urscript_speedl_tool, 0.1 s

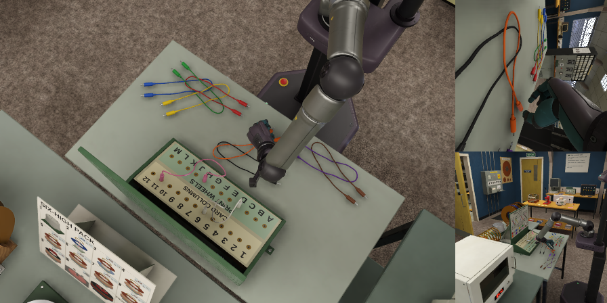R 124 1334 520, 46 72 52, -75 0 66, 10, tips 15 29 124, 15 65 125, 7 44 74, -10 40 66, -21 39 59. Base. Camera 2192, -1 95 32, 100 1 0

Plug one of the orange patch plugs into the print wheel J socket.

speedl(in_tool([0.000, 0.000, 0.000, 0.00, 0.00, 0.00]), a=5)
rq_move(227)
set_thumb([0.000, 0.000, 0.000])
set_index([0.000, 0.000, 0.000])
set_middle([0.000, 0.000, 0.000])
set_ring([0.000, 0.000, 0.000])
set_little([0.000, 0.000, 0.000])
set_base([0.000, 0.000, 0.00])
